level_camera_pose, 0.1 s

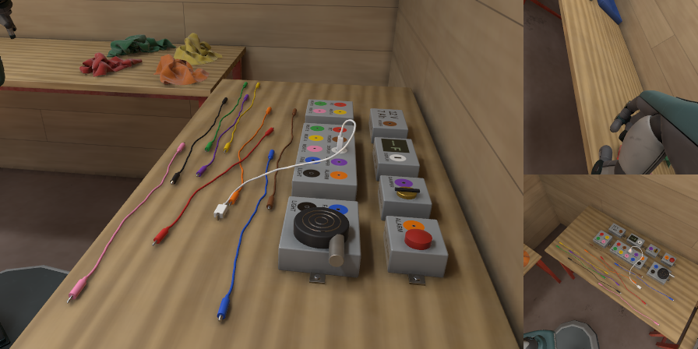R -842 342 1656, 20 97 11, -46 0 89, 13, tips 17 27 107, 18 67 108, 6 43 75. Base. Camera 481, 0 46 89, 100 0 0
R290586664520597511454500589013t500500500i500500500m500500500 B500500500

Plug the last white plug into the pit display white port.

R294586663521597510457500590012t500501500i500499500
